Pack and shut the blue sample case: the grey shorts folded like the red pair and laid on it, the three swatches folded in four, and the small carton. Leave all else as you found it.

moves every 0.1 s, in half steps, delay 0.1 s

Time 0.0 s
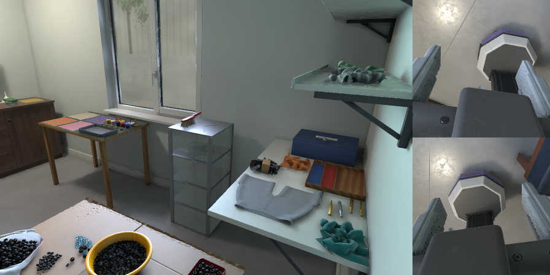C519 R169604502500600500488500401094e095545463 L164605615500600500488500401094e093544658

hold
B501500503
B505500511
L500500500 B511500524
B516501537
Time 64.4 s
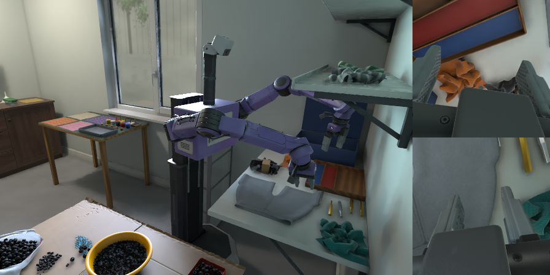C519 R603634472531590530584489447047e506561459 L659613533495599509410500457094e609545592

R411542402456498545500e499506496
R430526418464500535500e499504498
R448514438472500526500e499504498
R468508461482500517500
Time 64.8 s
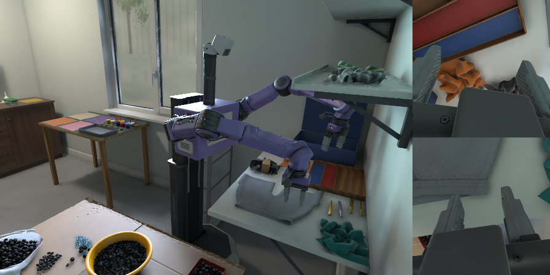C519 R588641455505600506586498450047e505562458 L659613533495599509410500457094e609545592

R485504481
hold
hold
hold
L479522483498486499490
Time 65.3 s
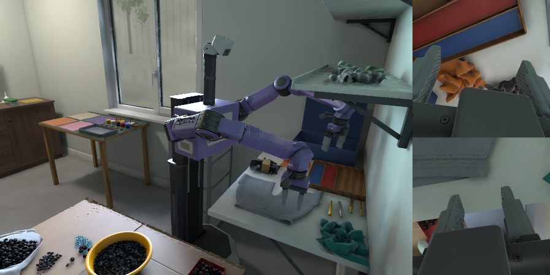C519 R586642452500600500586500450047e505562458 L659613533495599509410500457094e609545592

L458544468497474497480
L440562456496464495500
L437564453495462495489
L437564453495460495500
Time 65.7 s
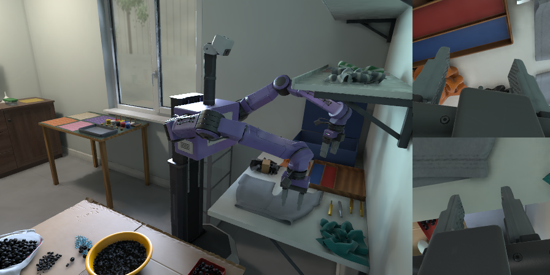C519 R586642452500600500586500450047e506562458 L652621527496600507418501443063e608544590

L437564453495462495490
L440564454495462495500
L440564454495462495490e485502463
L439564452493462498500
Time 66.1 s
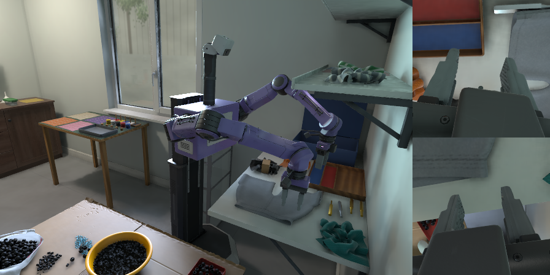C519 R586642452500600500586500450047e506562458 L641632519498600503433501425043e604543584

L442560456495464497500
L460542469495474497500
hold
L495504497
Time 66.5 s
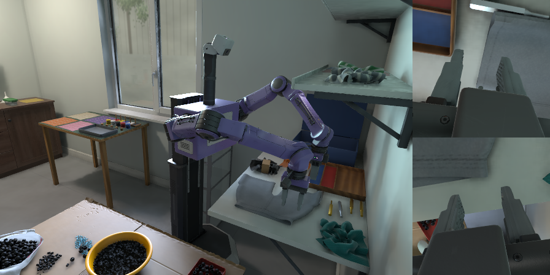C519 R586642452500600500586500450047e506562458 L632642512500600500450500414043e601544577

R501498502
hold
R501504502500500500494 L501504498500500500496
R504528507503500503500 L505528488497500503500
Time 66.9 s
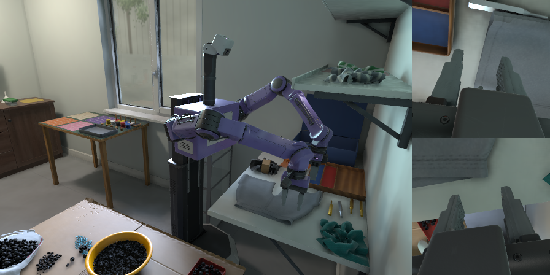C519 R586642452500600500586500450047e506562458 L632642512500600500450500413043e601543577

R510556514504500505495 L509556479493500504493
R515578519505500509500 L513578472491500507500
R517584518505500509500 L514584469491500505500
R511574511 L511574478
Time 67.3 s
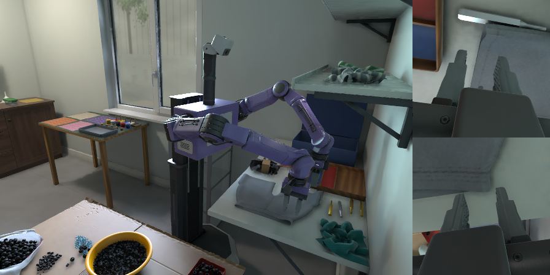C519 R587651454496600502586505450036e510567460 L633652508497600496450495413036e604549574

R504560505e519542503 L503560489496502501500
R498538501 L499538498
R499524502 L498522501
R500512500 L500512500
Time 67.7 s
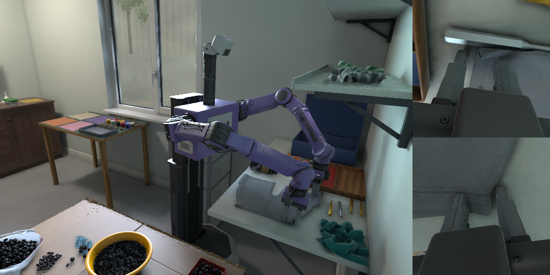C519 R588661455494600504586507450036e514574461 L634661506496600494450493414036e606557570

R501510502 L500512500
R500506500
hold
hold
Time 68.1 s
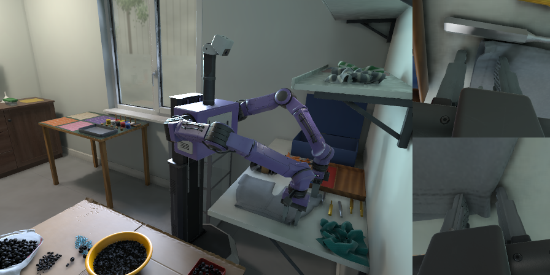C519 R588663455495600503586506450036e515575461 L634663506497600494450493414036e606558570

R500506500
hold
hold
hold
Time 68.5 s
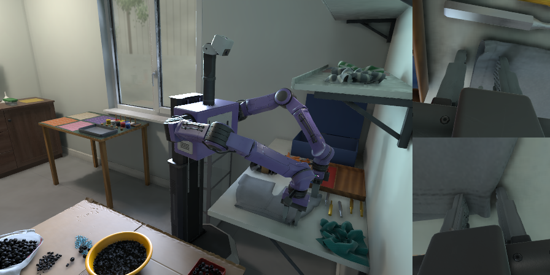C519 R588663455495600503586506450036e515575461 L634663506497600494450493414036e606558570

hold
hold
hold
hold
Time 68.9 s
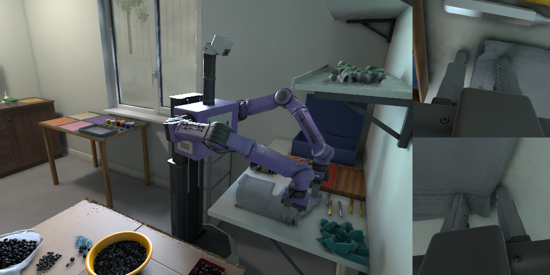C519 R588663455495600503586506450036e514575461 L634663506497600494450493414036e606558570

R498506501500500500490 L497508497498500501491
R495506504500500500490 L496508495498500501482
R493506504500500500484 L493506489
R491506505500500500490 L495506491501500502491
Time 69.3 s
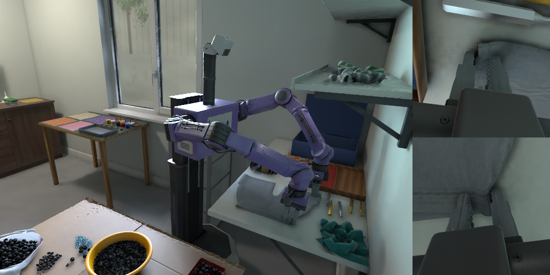C519 R588663456495600503586506450024e514575461 L634663506497600493450493414018e606558570

R492506502501500502491 L495506489
R490506503501500502492 L495506491502500501495
R492506502501500502495 L495506491
R490506503 L496506493
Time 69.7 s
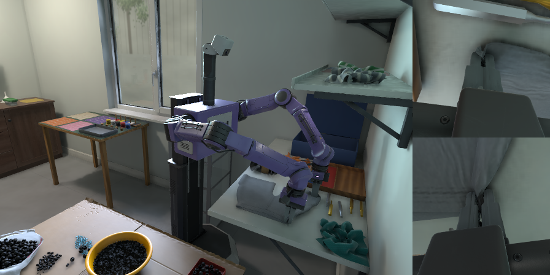C519 R586662457494600503586507450005e513574460 L633662504496600494450493414003e606559569

hold
L497506497
R498508499500500500500 L499506498500500500490
R498506499500500500490
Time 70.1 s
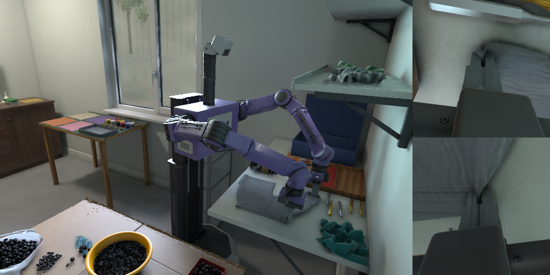C519 R586662457494600503586507450005e512573460 L633662503496600494450493414003e606559568

R496500501 L496496501
R494490502 L492484502
R492482502 L491472505
R490476503 L491464507
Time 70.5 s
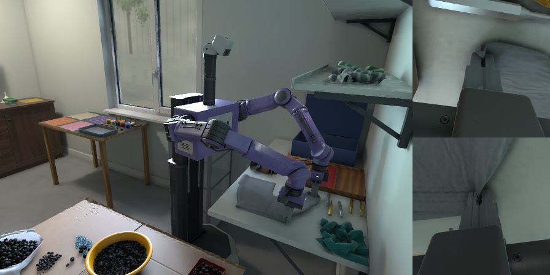C519 R585662457494600503586507450004e512572460 L632661503496600494449493414003e605558568

R491474505 L491464507
R493476504 L493468506
R496484501 L495478504
hold
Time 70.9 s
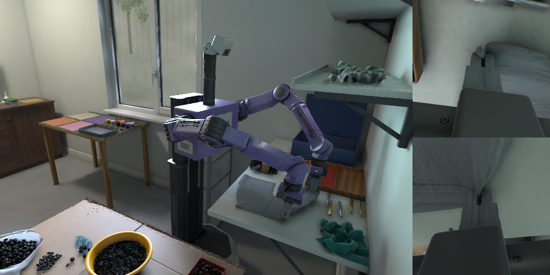C519 R584657458495600503586506450004e510569459 L631655504497600494450493414003e604553570

hold
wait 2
R499492502499500498500 L495486504500514500500e506494515
R495484504497500497500 L488472508498530499500
R491478507496500495500 L480462512498542499500
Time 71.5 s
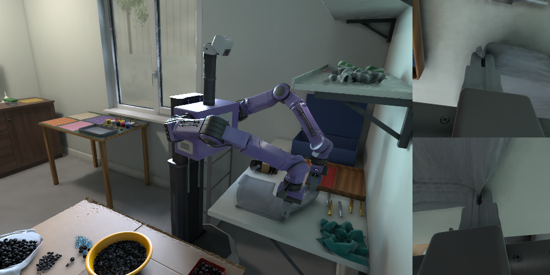C519 R584657458494600503586506450004e509568459 L630654504496600494448493415003e604552571

R488476508496500493500 L477460513496544499500
R488476508496500493500e472482489 L475462515498544501500
R486476508496500493500e472482489 L473464516498544501500
R486478510496500495500e473480493 L470466519498544501500
